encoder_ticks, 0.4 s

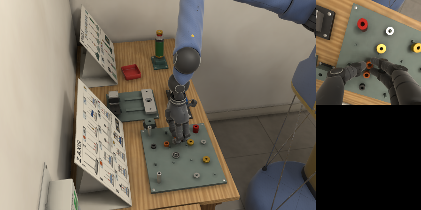R joints 109 15 -116 101 -66 14 68, 739 32 38, 0 1 -100, -29 96 1, 9, tips 0 -17 176, 15 15 178, -15 15 177. Torso joints 555. Base. Camera 961 933 976, -12 -76 -64, -99 16 0
3293,2216,724,3196,1302,2212,2824,9,0,-17,176,15,15,178,-15,15,177,555,0,0,2048

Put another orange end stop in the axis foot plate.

3345,2278,752,3221,1250,2259,2926,0,0,-7,172,15,7,175,-15,8,175,554,0,0,2048
